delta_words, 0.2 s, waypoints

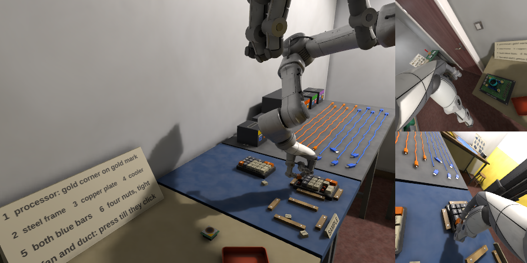R 320 498 823, -1 100 0, 99 0 13, 3, tips 17 37 123, 18 65 124, 7 47 73, -10 45 65. L 115 21 292, 0 100 0, 95 0 32, 104, tips 9 10 133, 25 -112 135, 6 -113 135, -11 -113 131. Base. Camera 542, -2 36 93, 100 4 0

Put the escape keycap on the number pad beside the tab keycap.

R right 3 down 2 away 1 cw 17 close 3t500504499i500496498m500500501r500500500 L right 0 tipaway 0 B500500500
